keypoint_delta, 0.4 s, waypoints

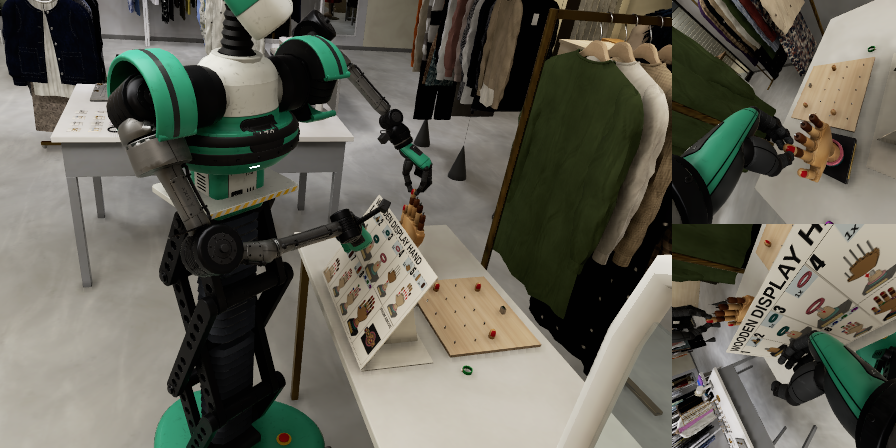R 118 689 1272, -16 8 98, 56 83 3, 28, tips 15 25 124, 21 69 125, 4 68 125, -12 69 122, -28 71 109. L 306 679 1495, 4 100 -2, -90 4 43, 7, tips 14 -35 124, 24 -58 125, 6 -57 125, -10 -41 57, -22 -42 51. Base. Camera 937, 5 48 88, 100 -10 0

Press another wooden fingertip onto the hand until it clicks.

R500500500499498501504505501t500500500i500499500m500500500r500500500l500500500 L501500500494500502506499497t500503500i500496500m500496500r501500501l500501501 B500500500
